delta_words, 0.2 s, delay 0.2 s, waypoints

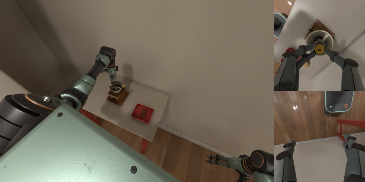R 429 679 29, 0 100 0, -85 0 52, 126, tips 0 -75 146, 12 74 147, -12 74 147. L -163 640 557, 0 100 0, -18 0 98, 31, tips 0 27 145, 12 -25 147, -12 -19 146. Base. Head 32 54. Camera 848, 0 81 59, 100 0 0

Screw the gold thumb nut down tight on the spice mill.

R right 0 tipaway 0 L left 6 up 37 near 9 tipaway 0 open 38t500517501i500483499m500475501 B500500500 E500500
